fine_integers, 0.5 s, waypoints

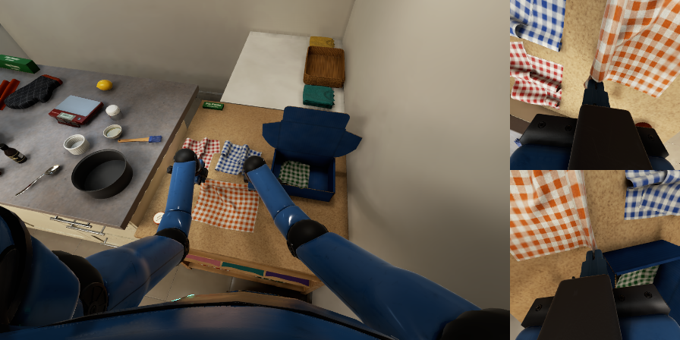R 584 60 101, 22 0 -98, 98 -1 22, 2. L 588 304 101, 22 0 -97, -97 1 -22, 2. Base. Head 7 56. Camera 101 9 948, 55 7 -83, 12 -99 0
58370,6026,10103,21158,20921,2277,217,58841,30395,10102,-20863,21150,-2377,204,0,0,0,1195,9791

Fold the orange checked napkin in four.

53448,5983,9446,22135,21108,1100,418,54673,30275,9478,-21148,22090,-1179,234,8,-12,-2,1198,9789
